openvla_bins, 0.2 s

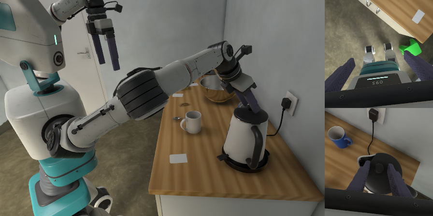R 327 -9 676, 61 59 53, 28 46 -84, 46. L -220 -181 745, 8 86 50, 63 34 -70, 128. Camera 600, -8 -86 -50

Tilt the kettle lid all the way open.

128 128 128 128 128 128 38 128 128 128 128 128 128 255
